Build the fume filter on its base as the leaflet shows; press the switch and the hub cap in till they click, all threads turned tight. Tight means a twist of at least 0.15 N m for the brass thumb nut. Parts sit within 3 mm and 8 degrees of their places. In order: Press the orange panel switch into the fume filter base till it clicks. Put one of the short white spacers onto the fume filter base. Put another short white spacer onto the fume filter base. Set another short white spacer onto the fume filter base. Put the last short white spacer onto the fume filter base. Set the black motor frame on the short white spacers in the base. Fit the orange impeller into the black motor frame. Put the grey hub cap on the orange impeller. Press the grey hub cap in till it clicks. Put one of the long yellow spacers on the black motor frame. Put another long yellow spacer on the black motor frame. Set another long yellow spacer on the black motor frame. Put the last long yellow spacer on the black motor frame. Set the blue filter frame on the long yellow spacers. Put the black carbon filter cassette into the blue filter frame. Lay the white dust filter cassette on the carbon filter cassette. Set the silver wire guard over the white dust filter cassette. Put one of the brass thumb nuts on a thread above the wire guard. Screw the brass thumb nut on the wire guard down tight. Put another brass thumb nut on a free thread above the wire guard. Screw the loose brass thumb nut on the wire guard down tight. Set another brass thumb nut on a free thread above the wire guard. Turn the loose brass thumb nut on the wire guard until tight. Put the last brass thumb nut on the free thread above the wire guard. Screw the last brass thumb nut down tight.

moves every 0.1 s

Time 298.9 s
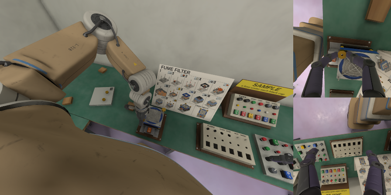C554 R609582246500600500412500547126t500426646i500574647e627503196 L494636307500600500527500596017t500517645i500483646e462534336 E528555

L498499500500563500500e505491498
L499499500501563499500
L499498500501564499500
L499498500500563500500e500500500
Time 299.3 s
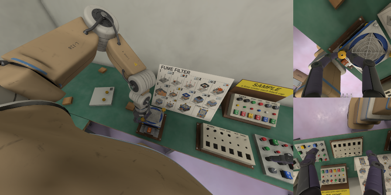C554 R609582246500600500412500547126t500426646i500574647e627503196 L493636307501600500587499550017t500517645i500483646e464531336 E528555

L499499500500563500500
L499499500500562500500
L499498499501563499500
L499499499500562499500e499503500
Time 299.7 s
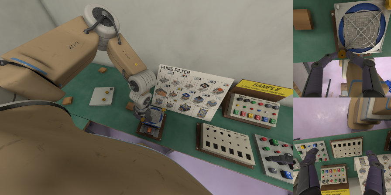C554 R609582246500600500412500547126t500426646i500574647e627503196 L494636307500600500589500454017t500517645i500483646e464530335 E528555

L499499500500563500500
L499499500500563500500
L499499500500563499500e498500501
L499499500500563499500t500487495i500518493e496503502
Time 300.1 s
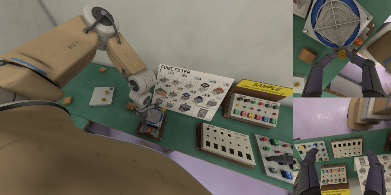C554 R609582246500600500412500547126t500426646i500574647e627503196 L493636307500600500520499402017t500517645i500483646e464530335 E528555

L499499500500563500500t500496499i500506498
L499499500501559500500t500501500i500499500
L499499499501538500500t500503500i500497500
L498499499500516500500t500504499i500495500
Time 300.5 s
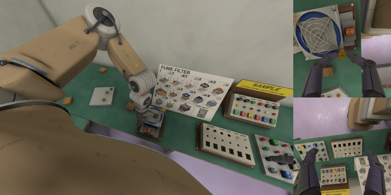C554 R609583246500600500412500547126t500426646i500574647e627503196 L494636307500600500455500411023t500520646i500481646e465530335 E528555

hold
Lt500502500
L498499499500496500500t500502500i500498500
L499499499500475500500t500502501
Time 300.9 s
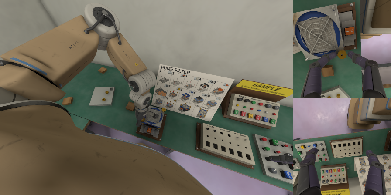C554 R609583246500600500412500547126t500426646i500574647e627503196 L493636307500600500459500409029t500523645i500477646e465530335 E528555

L499498500500453500500
L498498500500440500500
L498499499500438499500i500499501
L499499499500438500500
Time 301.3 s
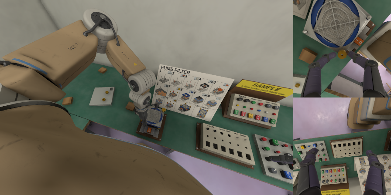C554 R609583246500600500412500547126t500426646i500574647e627503196 L493636307501600500541500409032t500525646i500476647e462533336 E528555

L499499499500437500500e497506502
L499498500500438500500
L498499499500437500500
L498499499500437500500
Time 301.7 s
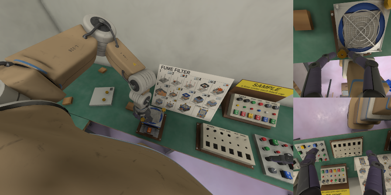C554 R609583246500600500412500547126t500426646i500574647e627503196 L493636307500600500593500463032t500525646i500476647e460536337 E528555

L498499500500438500500e497505501
L499499500500437500500
L499499499500437500500
L499499499500437500500
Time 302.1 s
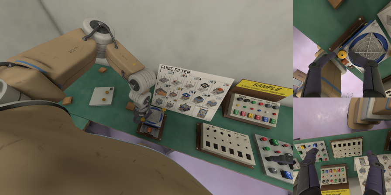C554 R609582246500600500412500547126t500426646i500574647e627503196 L493635307500600500582500558032t500525646i500476647e459538337 E528555

L499499500500438500500e498506500
L499499500500437500500
L499499499500437500500
L499499499500438500500
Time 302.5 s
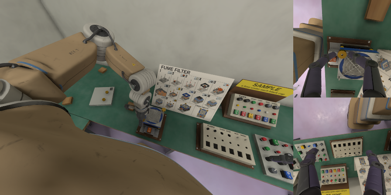C554 R609582246500600500412500547126t500426646i500574647e627503196 L494635307500600500507500600032t500525646i500476647e458541337 E528555

L498499499500437500500e497504501
L498499500500437500500e502494500
L499499500500436500500
L499499499500438500500e500501500
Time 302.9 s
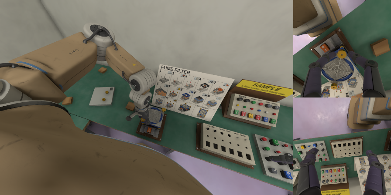C554 R609582246500600500412500547126t500426646i500574647e627503196 L494635307500600500426500568032t500525646i500476647e458541337 E528555

L499499499499437499500
L499499500500438499500e501495500
L498499500500437500500t500495500i500506500
L499498499500438500500
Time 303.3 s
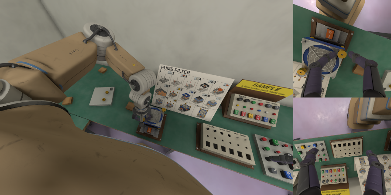C554 R609582246500600500412500547126t500426646i500574647e627503196 L493636307500600500401500486027t500522646i500478647e458541337 E528555

L499499499499442500500t500495500i500506500e496505501
L499499500500461500500t500495500i500506500
L498499500t500495500i500506500
Lt500496498i500507497
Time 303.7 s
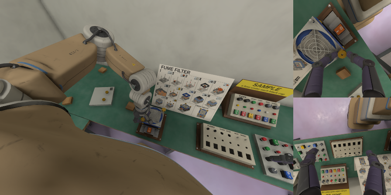C554 R609582246500600500412500547126t500426646i500574647e627503196 L493635307500600500417500444020t500519647i500482648e458542337 E528555

Lt500490495i500517492
L499499499500504499500t500484492i500525487
L499499499500524500500t500483493i500526488
L499498499500547500500t500483493
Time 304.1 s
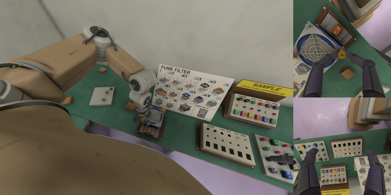C554 R609582246500600500412500547126t500426646i500574647e627503196 L493635307500600500410500456017t500517645i500484646e458542337 E528555

L499498499500559500500e503492500
L499498499500563500500
L499498499500562500500
L498499499500563500500
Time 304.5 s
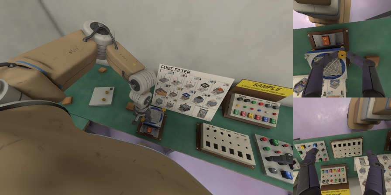C554 R609582245500600500412500547126t500426646i500574647e627503196 L494635307500600500412500548017t500518645i500484646e459539337 E528555

L498499500500563500500e504490499
L499498499500564500500
L499498499500562500500
L498499500500562499500
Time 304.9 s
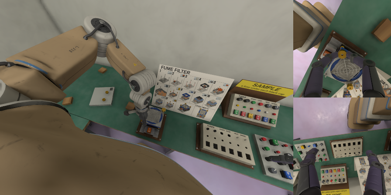C554 R609583245500600500412500547126t500426646i500574647e627503196 L494636307500600500471500596017t500518646i500484646e460536337 E528555

L498499500500563499500
L499498499501563500500e505492499
L499498499501563500500
L499499500500562500500e506492498
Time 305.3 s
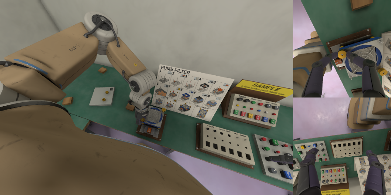C554 R609583246500600500412500547126t500426646i500574647e627503196 L494636307500600500556500583017t500517645i500484646e462534336 E528555

L499499500500562500500
L499498500500562499500
L499499499500562499500e504493498
L499499499500563500500e501497500
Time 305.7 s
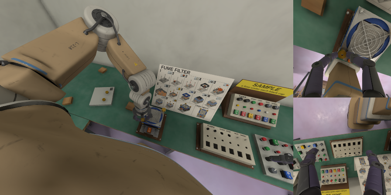C554 R609582246500600500412500547126t500426646i500574647e627503196 L494636307500600500600500498017t500517645i500484646e464531336 E528555

L499498500501563500500
L499499500500563499500
L499499499500562499500
L499499499500562500500e498503501
